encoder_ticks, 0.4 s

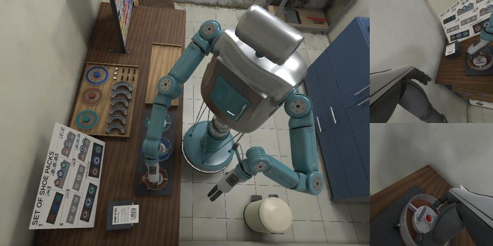R joints 65 0 -80 35 76 -37 -14, 593 12 31, -3 3 -100, 71 70 0, 45, tips 16 7 125, 15 89 126, 6 45 62. L joints 49 53 -35 129 47 -97 51, 445 251 270, 0 0 -100, -100 0 0, 96, tips 15 12 123, 21 -106 124, 4 -106 125. Torso joints 409. Base. Camera 711 196 1176, -35 -25 -90, -72 68 9
2788,2049,1137,2451,2914,1632,1893,45,16,7,125,15,89,126,6,45,62,2602,2647,1649,3520,2584,944,2631,96,15,12,123,21,-106,124,4,-106,125,409,0,0,2048

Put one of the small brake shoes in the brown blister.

2833,2110,1115,2591,2870,1581,2015,47,16,5,125,15,90,126,6,43,72,2601,2647,1649,3520,2583,944,2631,96,15,12,123,21,-106,124,4,-106,125,410,0,0,2048
